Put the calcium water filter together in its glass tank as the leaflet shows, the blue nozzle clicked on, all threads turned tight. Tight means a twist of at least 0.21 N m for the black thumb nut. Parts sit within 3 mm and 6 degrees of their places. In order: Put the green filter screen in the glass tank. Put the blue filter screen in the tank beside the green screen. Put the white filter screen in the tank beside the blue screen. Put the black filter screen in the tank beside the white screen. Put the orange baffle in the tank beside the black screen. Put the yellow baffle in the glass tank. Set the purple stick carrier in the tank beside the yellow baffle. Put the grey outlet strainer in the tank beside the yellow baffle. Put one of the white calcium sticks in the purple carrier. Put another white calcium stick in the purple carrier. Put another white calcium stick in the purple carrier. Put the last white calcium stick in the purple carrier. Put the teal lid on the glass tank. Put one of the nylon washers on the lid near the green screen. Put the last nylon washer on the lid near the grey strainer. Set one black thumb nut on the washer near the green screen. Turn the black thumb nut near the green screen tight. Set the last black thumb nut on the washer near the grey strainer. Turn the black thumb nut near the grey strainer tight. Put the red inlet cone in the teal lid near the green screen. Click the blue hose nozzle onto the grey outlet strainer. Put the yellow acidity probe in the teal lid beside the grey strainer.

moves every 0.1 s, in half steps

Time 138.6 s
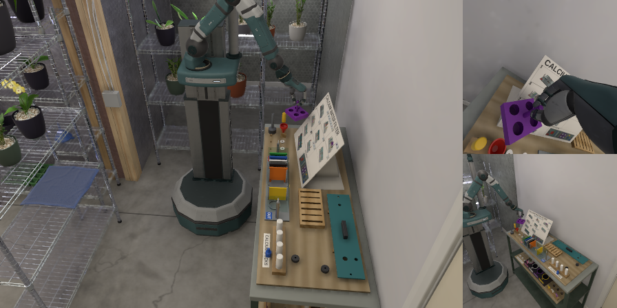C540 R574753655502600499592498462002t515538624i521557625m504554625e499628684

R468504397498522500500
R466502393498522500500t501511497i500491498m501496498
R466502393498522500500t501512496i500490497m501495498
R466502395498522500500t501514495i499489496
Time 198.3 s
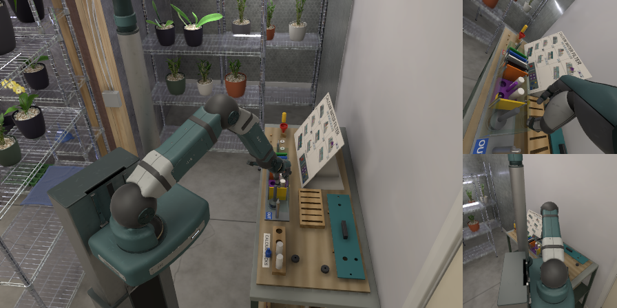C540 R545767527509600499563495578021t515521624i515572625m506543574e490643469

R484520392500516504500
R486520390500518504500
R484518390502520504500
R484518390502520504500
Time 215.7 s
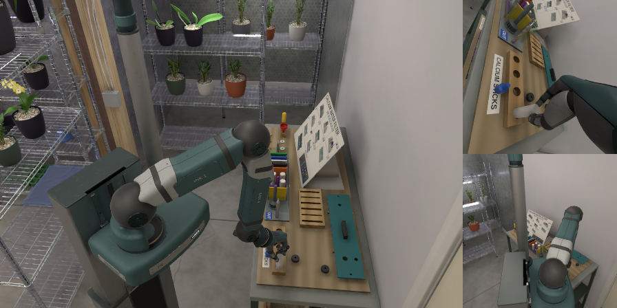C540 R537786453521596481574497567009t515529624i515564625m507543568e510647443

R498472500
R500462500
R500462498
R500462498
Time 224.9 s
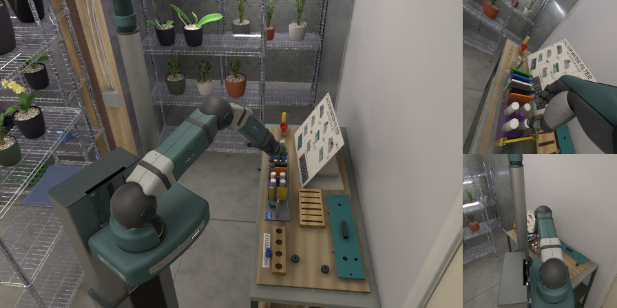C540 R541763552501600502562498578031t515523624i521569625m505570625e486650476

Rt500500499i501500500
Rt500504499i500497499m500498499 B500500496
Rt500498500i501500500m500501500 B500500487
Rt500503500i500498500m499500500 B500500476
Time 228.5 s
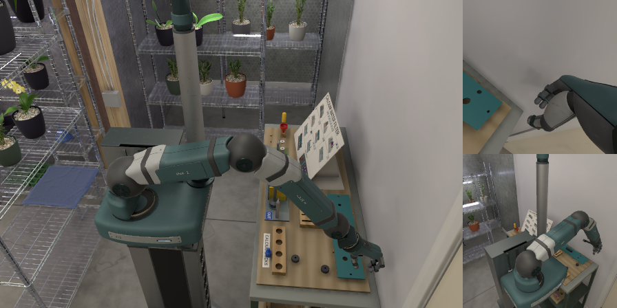C540 R600763430502600500599498490027t515526625i521567625m504568625e507649435

B429500500
B429500500
B430500500
B433500500
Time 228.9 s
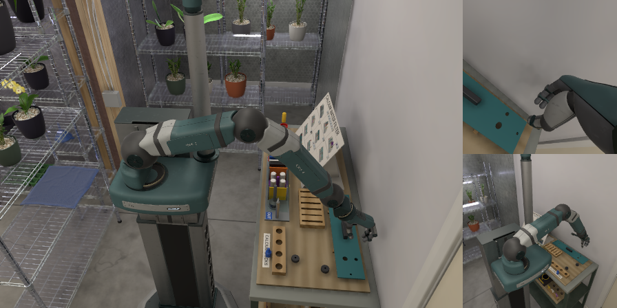C540 R603763459502600500599498490027t515526625i521567625m504568625e510649464

B437500500
B443500500
B450500500
B459500501
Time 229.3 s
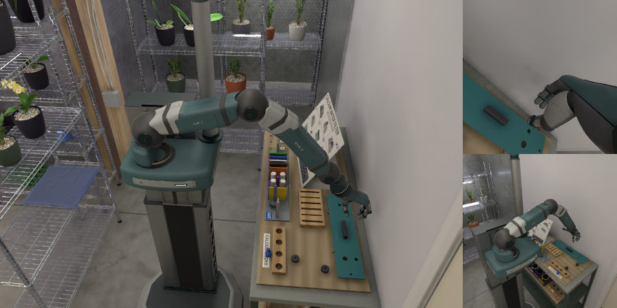C540 R605763481502600500599498490027t515526625i521567625m504568625e512649488

B468500501
B478500500
B488500500
hold
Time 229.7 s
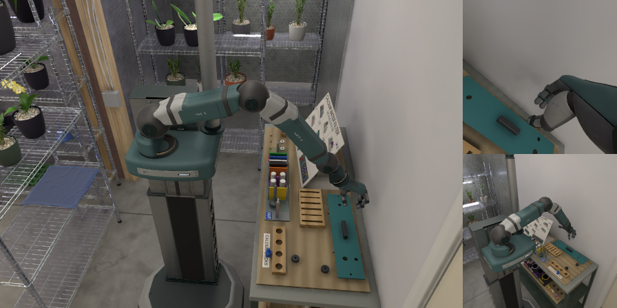C540 R606763494502600500600498490027t515526625i521567625m504568625e513649499

hold
hold
hold
hold
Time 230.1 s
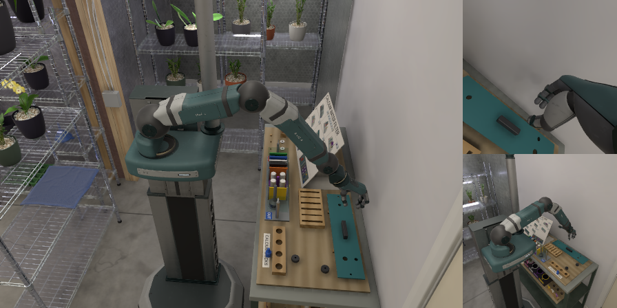C540 R606763493502600500600498490027t515526625i521567625m504568625e513649499

R498526500
R498556498
R498586500
R500600502
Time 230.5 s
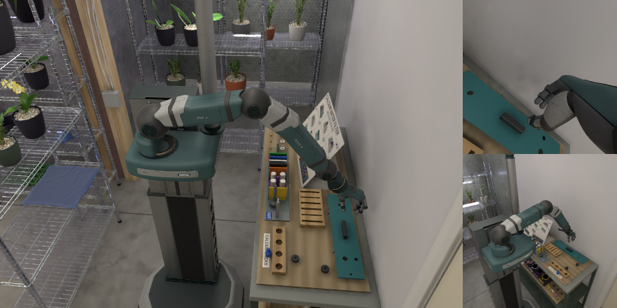C540 R606773494502600500600498490027t515526625i521567625m504568625e515657498

R498592502
R498568500
R498536500
hold
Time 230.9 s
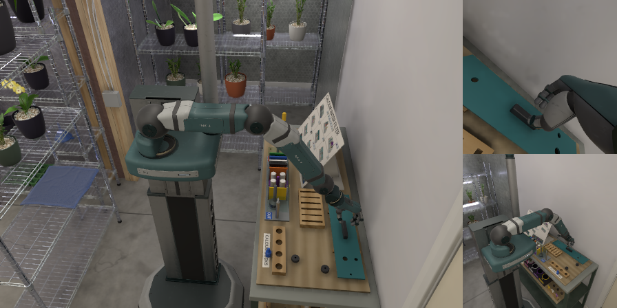C540 R606788494502600500600498490027t515526625i521567625m504568625e517671498

hold
hold
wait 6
R500500498
hold
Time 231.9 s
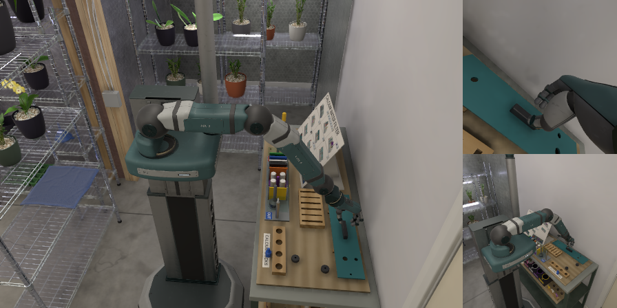C540 R606788494502600500600498490027t515526625i521567625m504568625e517671498

hold
hold
R498512500
R498524500
R498532498
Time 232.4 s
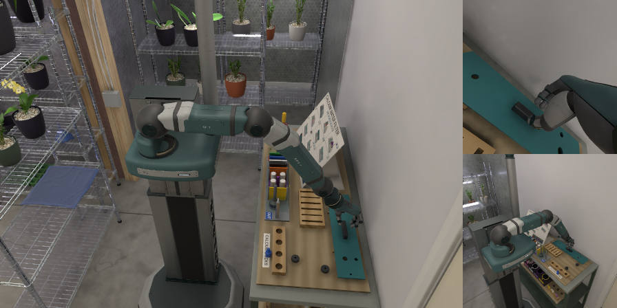C540 R606791494502600500600498490027t515526625i521567625m504568625e517673498

R498532498
R498530500
R498528500
R500522500
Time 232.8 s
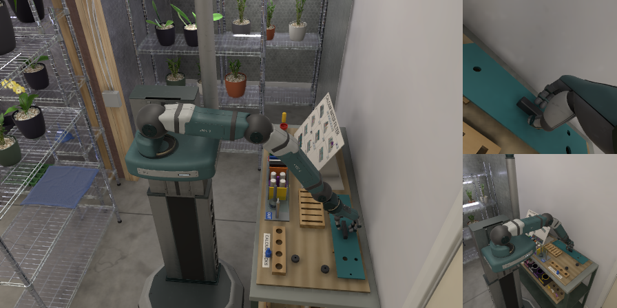C540 R605798493502600500600498490027t515526625i521567625m504568625e517679498

R500516500
hold
hold
R500500500
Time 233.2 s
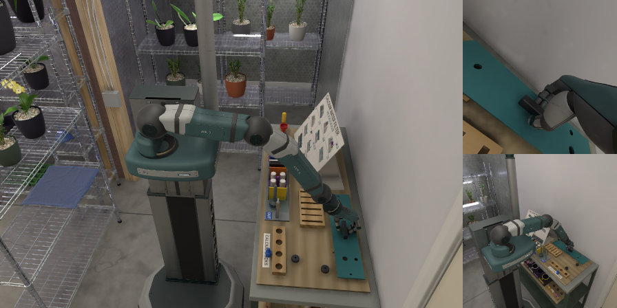C540 R605799493502600500600498490027t515526625i521567625m504568625e517681498

Rt500506500i500496500m500495500
hold
Rt500506500m500495500
Rt500506500i500496500m500495500
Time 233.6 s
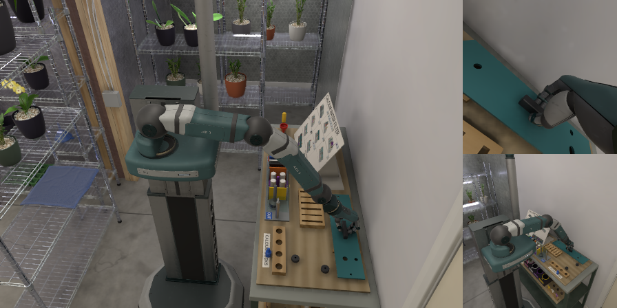C540 R605799493502600500599498490017t515531625i521564625m504563625e517682498

Rt500505500m500495500
Rt500500499i500496501m500495500
Rt500499499i500496500m500500499
Ri500495500m500500499
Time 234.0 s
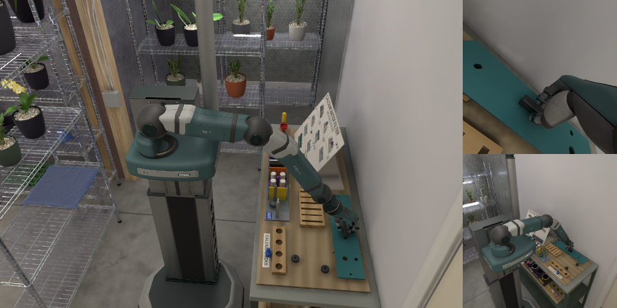C540 R606799493502600500600498490014t515531624i521560626m504561625e517682498

Rt500502499i500498499m500498499
Rt501507499i500496499m500496500
Rt501512497i500494498m500495499
Rt501514496i500492497
Rm500496498
Rm500495498
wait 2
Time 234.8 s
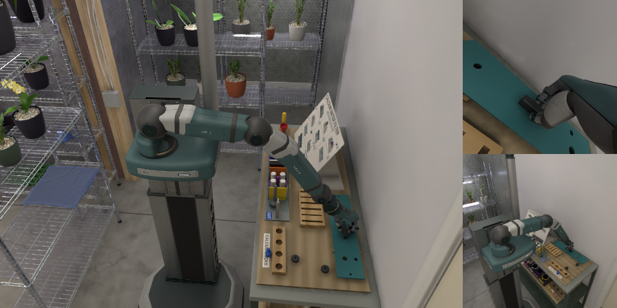C540 R605799493502600500600498490011t515533624i522559625m504559625e517682498

R500480500
R498462500
R496454500
R486460502
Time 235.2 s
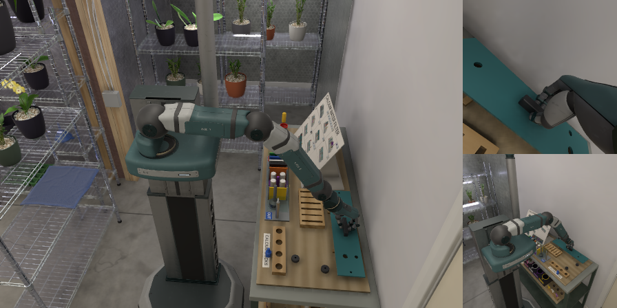C540 R605794493503600500599497490011t515533624i522559625m504559625e517676498

R470466503
R452468505
R430464506
R414456508
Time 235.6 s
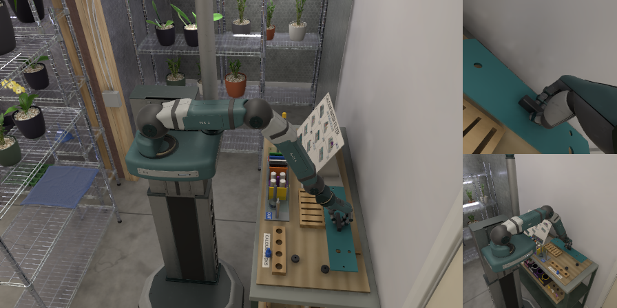C540 R596787494503600500599497490011t515533624i522559625m504559626e516662498

R404452510
R402452510
R404454510500498502500
R404452510
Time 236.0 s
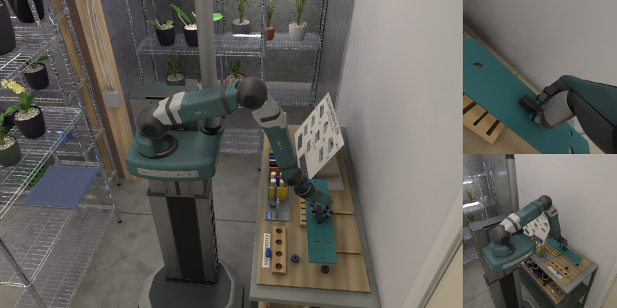C540 R576777496503600499600497491011t515533624i522559625m504559625e511645499

R402452510
R402454510
R404454510
R406454510
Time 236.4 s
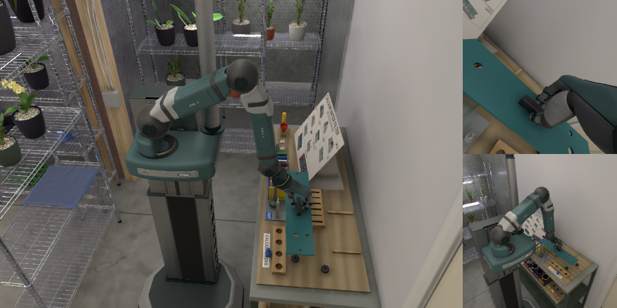C540 R558769498503600499600497491011t515533624i522559625m504559625e504631499

R412458510
R422468508
R446494505
R470516503t501512497i499493498m500494497
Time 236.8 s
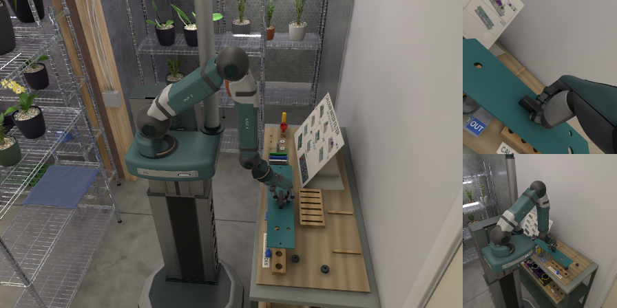C540 R540762500503600499600497491011t515533624i522559625m504559626e499623500

R488520502
R496508500
R498500500500500500500
hold
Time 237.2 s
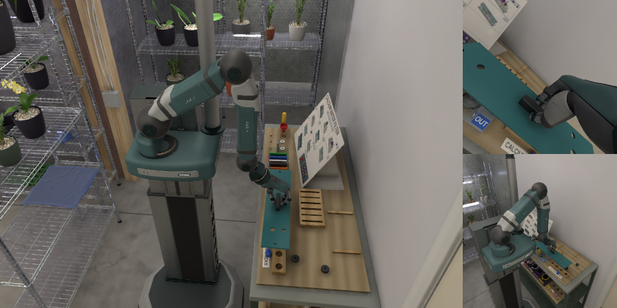C540 R538765500502600499600498491011t515532625i521559626m504559625e501625500

hold
R500498500 B493500500
B482500500
B468500500
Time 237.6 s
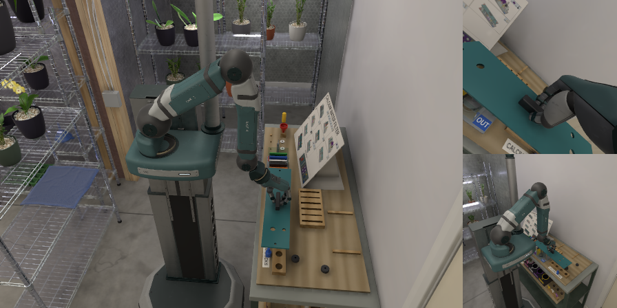C540 R538765502502600500600498491011t515532625i521559626m504559625e501625503

B457500500
B447500500
B440500500
B435500500
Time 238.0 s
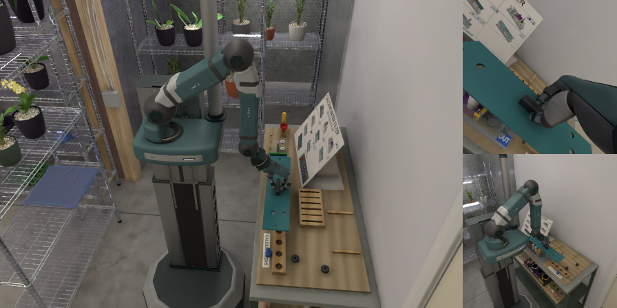C540 R540765523502600500600498491011t515532625i521559626m504559625e503625524

B434500500
B436500500
B441500500
B448500500
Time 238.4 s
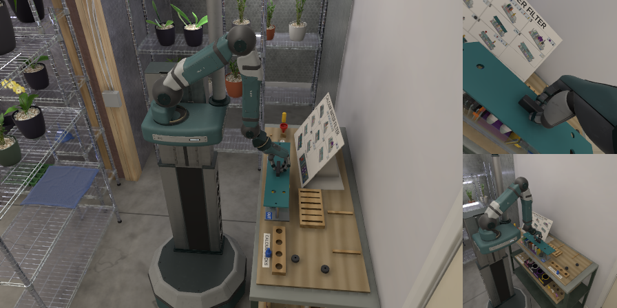C540 R543765548502600499600498491011t515532625i521559626m504559625e505625550

B458500500
B469500500
B483500500
hold
